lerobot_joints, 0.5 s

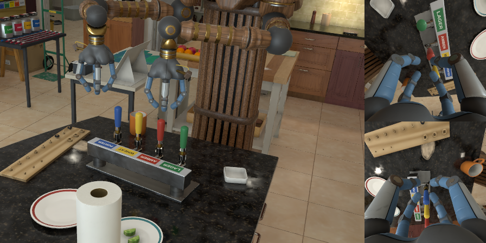R joints 43 91 -85 85 -90 95 92, 777 -277 300, 0 0 -100, -63 77 0, 41, tips 0 -31 179, 30 0 179, 0 30 179, -30 0 179. L joints 20 92 -86 78 91 -94 -98, 775 27 302, 0 0 -100, 91 41 0, 43, tips 0 32 178, 31 0 179, 0 -31 179, -31 0 179. Torso joints 479. Base. Camera 2074 653 860, -85 -36 -40, -42 90 8
{"right_j1.pos": 43.2, "right_j2.pos": 90.8, "right_j3.pos": -84.5, "right_j4.pos": 84.6, "right_j5.pos": -89.9, "right_j6.pos": 95.5, "right_j7.pos": 92.2, "right_grip.pos": 21, "right_thumb_x.pos": 0.0, "right_thumb_y.pos": -30.6, "right_thumb_z.pos": 178.8, "right_index_x.pos": 30.2, "right_index_y.pos": 0.0, "right_index_z.pos": 178.8, "right_middle_x.pos": 0.0, "right_middle_y.pos": 30.2, "right_middle_z.pos": 178.8, "right_ring_x.pos": -30.2, "right_ring_y.pos": 0.0, "right_ring_z.pos": 178.8, "left_j1.pos": 20.0, "left_j2.pos": 92.1, "left_j3.pos": -85.9, "left_j4.pos": 78.1, "left_j5.pos": 90.8, "left_j6.pos": -94.4, "left_j7.pos": -98.0, "left_grip.pos": 22, "left_thumb_x.pos": 0.0, "left_thumb_y.pos": 31.6, "left_thumb_z.pos": 178.5, "left_index_x.pos": 30.9, "left_index_y.pos": 0.0, "left_index_z.pos": 178.9, "left_middle_x.pos": 0.0, "left_middle_y.pos": -31.3, "left_middle_z.pos": 179.0, "left_ring_x.pos": -30.7, "left_ring_y.pos": 0.0, "left_ring_z.pos": 178.9, "t1.pos": 479.2, "forward.pos": 0.0, "left.pos": 0.0, "turn_left.pos": 0.0}

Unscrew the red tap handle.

{"right_j1.pos": 43.1, "right_j2.pos": 90.8, "right_j3.pos": -84.5, "right_j4.pos": 84.6, "right_j5.pos": -89.9, "right_j6.pos": 95.5, "right_j7.pos": 92.2, "right_grip.pos": 21, "right_thumb_x.pos": 0.0, "right_thumb_y.pos": -30.5, "right_thumb_z.pos": 178.8, "right_index_x.pos": 30.5, "right_index_y.pos": 0.0, "right_index_z.pos": 179.0, "right_middle_x.pos": 0.0, "right_middle_y.pos": 30.5, "right_middle_z.pos": 179.0, "right_ring_x.pos": -30.5, "right_ring_y.pos": 0.0, "right_ring_z.pos": 179.0, "left_j1.pos": 18.8, "left_j2.pos": 91.7, "left_j3.pos": -85.9, "left_j4.pos": 74.3, "left_j5.pos": 90.1, "left_j6.pos": -94.4, "left_j7.pos": -100.6, "left_grip.pos": 22, "left_thumb_x.pos": 0.0, "left_thumb_y.pos": 31.6, "left_thumb_z.pos": 178.5, "left_index_x.pos": 31.0, "left_index_y.pos": 0.0, "left_index_z.pos": 178.3, "left_middle_x.pos": 0.0, "left_middle_y.pos": -31.2, "left_middle_z.pos": 178.4, "left_ring_x.pos": -31.3, "left_ring_y.pos": 0.0, "left_ring_z.pos": 178.4, "t1.pos": 479.2, "forward.pos": -0.1, "left.pos": -0.1, "turn_left.pos": 0.0}
